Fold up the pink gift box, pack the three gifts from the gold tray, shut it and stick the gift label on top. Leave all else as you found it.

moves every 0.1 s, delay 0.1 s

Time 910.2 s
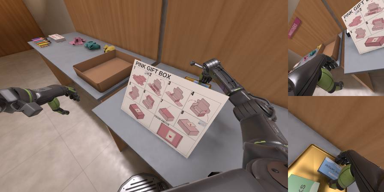C545 R606623400500600500564500577062t515508624i521585625m504585625r488585621l473588609e602580305 L426584320505598519473520406050t515486624i521421626m504420625r488421621l472418609e370564230

R500501499
hold
hold
R500498499t500506500i500494500m500495500r500495500l500495500
hold
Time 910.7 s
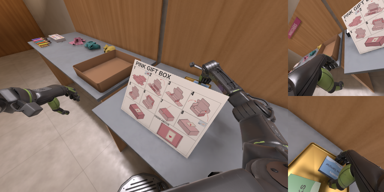C545 R606624400500600500564500577056t515511624i521582625m504583625r488583621l473584610e602580305 L426584320505598519473520406050t515486624i521421626m504420625r488421621l472418609e370564230

R500497499m500495500r500495500
Rt500504500i500495500m500495500r500495500l500496500
Rt500499500i501500500m500495500r500495500l500496500
Rt500504500i500499500m499500500l500495500
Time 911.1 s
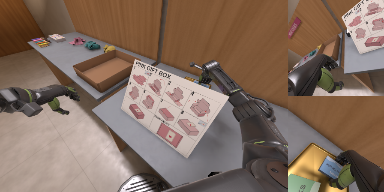C545 R606624400500600500564500577053t515511624i521580625m504578625r488578621l473579609e602580305 L426584320505598519473520406050t515486624i521421626m504420625r488421621l472418609e370564230

Rt500511500i500497500m500500499r500500501
R499496499t500517498i500493499m500499499r500499500
R499485498m500497499
R499474498500499499500t500515498i500491499m500495499l500498500
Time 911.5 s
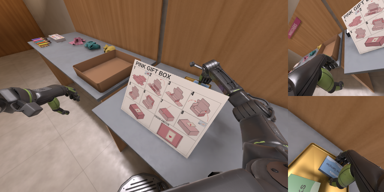C545 R606622400500600500564500577050t516515624i521580625m504580625r488579622l473577609e602579305 L426584320505598519473520406050t515486624i521421626m504420625r488421621l472418609e370564230

R496475497500493499500
R492483495500487500500
R490491493500484500500
R489497493500482500500
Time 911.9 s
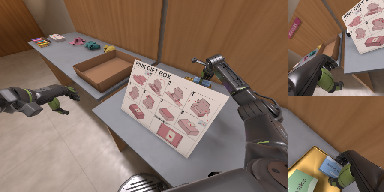C545 R604614399501600500551500586050t516514624i521579625m504579625r488579622l473575609e606577303 L426584320505598520473520406050t515486624i521421626m504420625r488421621l472418609e370564230

R489499493500481500500
R489499494501482500500
R488499494500482500500
R488499493500482500500
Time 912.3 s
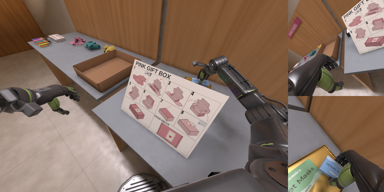C545 R598614396501600500522500598050t516514624i521579625m504579625r488579622l473575609e610578299 L426584320505598519473520406050t515486624i521421626m504420625r488421621l472418609e370564230

R489499493500482500500
R489499493500481500500
R489499494500481500500
R489499494500482500500
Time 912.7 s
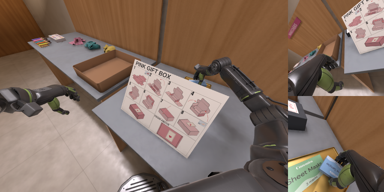C545 R593615394501600500494500600050t516514624i521579625m504579625r488579622l473575609e612577297 L426584320505598519473520406050t515486624i521421626m504420625r488421621l472418609e370564230

R489499494500482500500t499514498e503497497
R489499493500482500500
R489498493501482500500
R489499494500482500500
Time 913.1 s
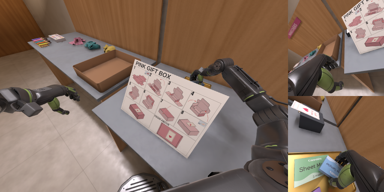C545 R588615391500600501466500594050t515514624i521579625m504579625r488579622l473575609e613577296 L426584320505598519473520406050t515486624i521421626m504420625r488421621l472418609e370564230

R489499494500482500500
R488499494500482500500
R489499493500482500500
R489498493500482500500
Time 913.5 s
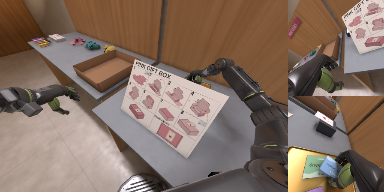C545 R584615389500600500445500584050t515514624i521579625m504579625r488579622l473575609e612577297 L426584320505598519473520406050t515486624i521421626m504420625r488421621l472418609e370564230

R489499493500482500500
R488499494500481500500
R489499494500481500500
R489499494500482500500
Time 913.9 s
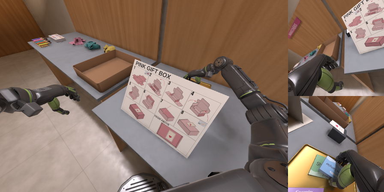C545 R579615387499600500424500565050t515514624i521579625m504579625r488579622l473575609e609578300 L426584320505598519473520406050t515486624i521421626m504420625r488421621l472418609e370564230

R491504494500485499500
R494508496500490499500
R496511497500495500500
R499511498
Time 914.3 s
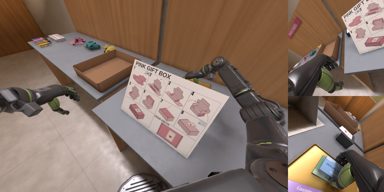C545 R577619385500600500414500551050t515514624i521579625m504579625r488579622l473575609e606579302 L426584320505598519473520406050t515486624i521421626m504420625r488421621l472418609e370564230

R500506499
hold
hold
Rt499511499i500494500m501497500
R500500499t500504500i500498500m500499500r500499500
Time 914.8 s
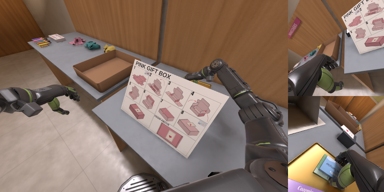C545 R577621385500600500414500552050t515514624i521579625m504580625r488579622l473575609e606580302 L426584320505598519473520406050t515486624i521421626m504420625r488421621l472418609e370564230

Rt500499500i500501500m500501500r500501500l500501500
Rt500497500i500503500m500503500r500503500l500504500
Rt500495500i500505500m500505500r500505500l500506500
Rt500495500i500505500m500505500r500506500l500508500
Rt500497500i500503500m500503500r500504500
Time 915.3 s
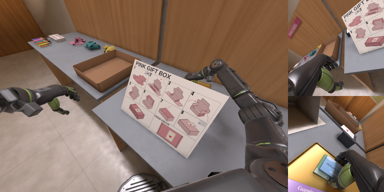C545 R577621385500600500414500552060t515509625i521584625m504584625r487584622l472581609e606580302 L426584320505598519473520406050t515486624i521421626m504420625r488421621l472418609e370564230

hold
Rl500503500
Rl500503500
Rt500501500
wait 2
R500483499
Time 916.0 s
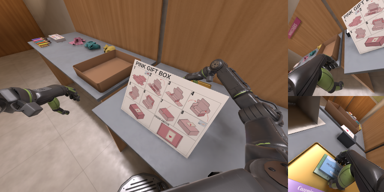C545 R577620385500600500414500552061t515509624i521585625m504585625r487585622l472587609e606580302 L426584320505598519473520406050t515486624i521421626m504420625r488421621l472418609e370564230

R501469496500499500500m500501501
R508468483501498500500
R517477469500496500500m500499500
R523488460500495500500m500499499e532488467
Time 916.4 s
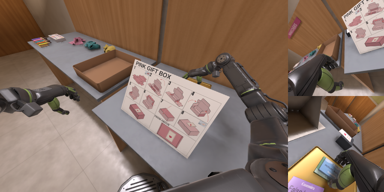C545 R580609379500600500413500549062t515509624i521585625m504586626r487586622l472587609e612576297 L426584320505598519473520406050t515486624i521421626m504420625r488421621l472418609e370564230

R525497457500495500500
R521501462500496500500
R515500472500497500500
R508499485499498500500
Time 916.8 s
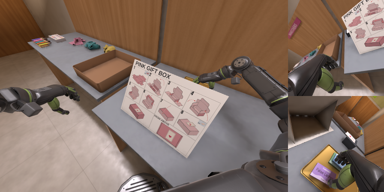C545 R589609364500600501410500544061t515509624i521585625m504585625r487586622l472587609e624570283 L426584320505598520473520406050t515486624i521421626m504420625r488421621l472418609e370564231

hold
hold
hold
R498509499t500501500i500499500r500499500l500499500
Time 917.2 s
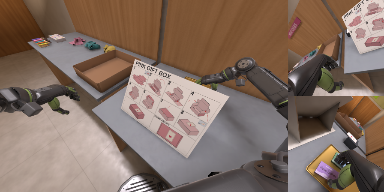C545 R590609363500600500410500543061t515509624i521585625m504585625r487586622l472587609e624569282 L426584320505598519473520406050t515486624i521421626m504420625r488421621l472418609e370564231

R497519498m500499500
R497522498
R498519499500501500500
R499517499
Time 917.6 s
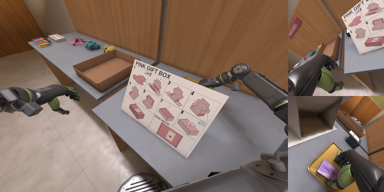C545 R589618362500600500410500543060t515509625i521585625m504584625r487585622l472586609e624572281 L426584320505598519473520406050t515486624i521421626m504420625r488421621l472418609e370564231

R499515499
R498513500
R497510500
R497506500
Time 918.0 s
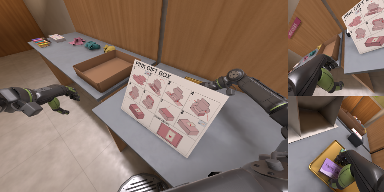C545 R588624363500600500410500544059t515510624i521585625m504584625r487585622l472586609e623574282 L426584320505598519473520406050t515486624i521421626m504420625r488421621l472418609e370564231

Rt500499500
Rm500501501
hold
R500501499t500504500i500495500m500496501r500495500l500496500
R500500499m500495500
R500498499t500505500i500495500r500495500l500496500
